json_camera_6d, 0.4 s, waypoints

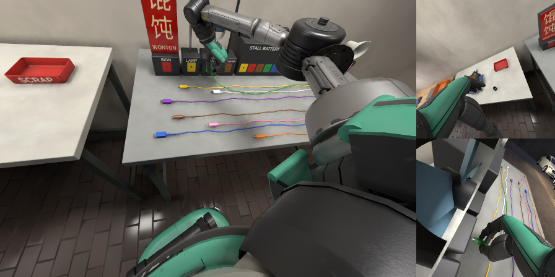R 18 -293 604, -25 46 85, 97 11 23, 6, tips 14 35 124, 24 57 125, 5 56 125, -10 42 56, -22 42 51. L -386 -92 -61, -12 55 82, 55 73 -41, 96, tips 15 12 123, 21 -106 124, 4 -106 125, -13 -107 122, -28 -104 102. Base. Head -34 46. Camera 385, 12 -55 -82
{"right": {"position": [0.018, -0.293, 0.604], "rotation": [-0.017, -0.880, 0.475, 0.967, 0.105, 0.231], "gripper": 0.006, "thumb": [0.014, 0.035, 0.124], "index": [0.024, 0.057, 0.125], "middle": [0.005, 0.056, 0.125], "ring": [-0.010, 0.042, 0.056], "little": [-0.022, 0.042, 0.051]}, "left": {"position": [-0.386, -0.092, -0.061], "rotation": [0.824, -0.405, 0.396, 0.553, 0.728, -0.406], "gripper": 0.096, "thumb": [0.015, 0.012, 0.123], "index": [0.021, -0.106, 0.124], "middle": [0.004, -0.106, 0.125], "ring": [-0.013, -0.107, 0.122], "little": [-0.028, -0.104, 0.102]}, "base": [0.000, 0.000, 0.000], "head": [-0.601, 0.801]}

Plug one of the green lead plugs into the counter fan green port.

{"right": {"position": [0.015, -0.305, 0.609], "rotation": [-0.017, -0.883, 0.470, 0.967, 0.105, 0.231], "gripper": 0.000, "thumb": [0.017, 0.054, 0.118], "index": [0.022, 0.047, 0.122], "middle": [0.005, 0.048, 0.121], "ring": [-0.010, 0.042, 0.056], "little": [-0.022, 0.042, 0.051]}, "left": {"position": [-0.386, -0.092, -0.061], "rotation": [0.824, -0.405, 0.396, 0.553, 0.728, -0.406], "gripper": 0.096, "thumb": [0.015, 0.012, 0.123], "index": [0.021, -0.106, 0.124], "middle": [0.004, -0.106, 0.125], "ring": [-0.013, -0.107, 0.122], "little": [-0.028, -0.104, 0.102]}, "base": [0.000, 0.000, 0.000], "head": [-0.601, 0.801]}
